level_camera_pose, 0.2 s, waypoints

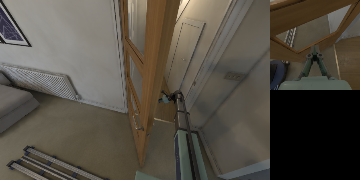R 220 738 687, -77 60 20, 25 0 97, 0. Base. Head 17 40. Camera 1714, 0 65 76, 100 0 0
R555684422423560520525500597000 B500500500 E500500

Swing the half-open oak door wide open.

hold
